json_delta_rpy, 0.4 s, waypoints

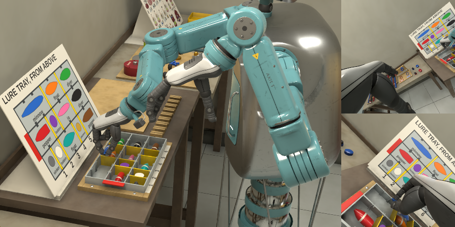R 502 111 83, 4 -3 -100, 98 -18 5, 0, tips 15 37 124, 16 57 125, 7 45 64. L 309 475 389, 0 0 -100, -100 0 0, 96, tips 15 12 123, 21 -106 124, 4 -106 125. Base. Camera 352 1483 900, -2 -89 -45, -100 -1 5

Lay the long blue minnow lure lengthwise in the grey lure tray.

{"right": {"position": {"x": 15.0, "y": 41.9, "z": -10.1}, "rotation": {"roll": 1.2, "pitch": -1.0, "yaw": -1.5}, "thumb": {"thumb_x": 0.9, "thumb_y": 6.6, "thumb_z": -2.1}, "index": {"index_x": 0.9, "index_y": -6.8, "index_z": -2.1}, "middle": {"middle_x": 0.0, "middle_y": 0.0, "middle_z": -0.1}}, "left": {"position": {"x": -0.1, "y": 0.1, "z": -0.3}, "rotation": {"roll": -0.1, "pitch": 0.0, "yaw": 0.0}}, "base": {"forward": 0.1, "left": -0.2, "turn_left": 0.0}}
